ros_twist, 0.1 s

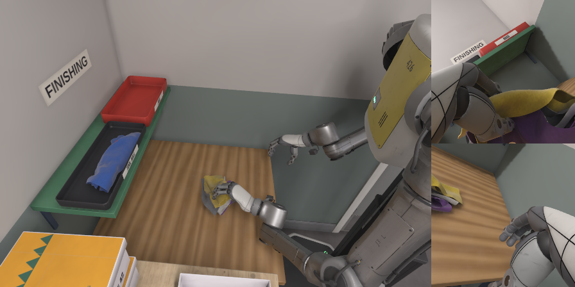R 320 -190 123, 14 4 -99, 96 -27 12, 69, tips 12 8 134, 25 94 135, 7 94 136, -11 94 132. L 520 68 85, 81 -4 -59, -58 13 -80, 7, tips 16 -37 135, 25 -60 136, 7 -59 135, -11 -55 132. Base. Camera 363 647 885, 22 -71 -66, -94 -33 4

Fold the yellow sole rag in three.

right_twist: {linear: {x: 0.000, y: 0.000, z: 0.000}, angular: {x: 0.00, y: 0.00, z: 0.00}}
right_gripper: {position: 0.070}
right_thumb: {thumb_x: 0.000, thumb_y: 0.000, thumb_z: 0.000}
right_index: {index_x: 0.000, index_y: 0.000, index_z: 0.000}
right_middle: {middle_x: 0.000, middle_y: 0.000, middle_z: 0.000}
right_ring: {ring_x: 0.000, ring_y: 0.000, ring_z: 0.000}
left_twist: {linear: {x: -0.014, y: 0.044, z: -0.036}, angular: {x: -0.22, y: 0.23, z: 0.10}}
left_gripper: {position: 0.000}
left_thumb: {thumb_x: 0.000, thumb_y: 0.000, thumb_z: 0.000}
left_index: {index_x: 0.000, index_y: 0.000, index_z: 0.000}
left_middle: {middle_x: 0.000, middle_y: 0.000, middle_z: 0.000}
left_ring: {ring_x: 0.000, ring_y: 0.000, ring_z: 0.000}
cmd_vel: {linear: {x: 0.000, y: 0.000}, angular: {z: 0.00}}
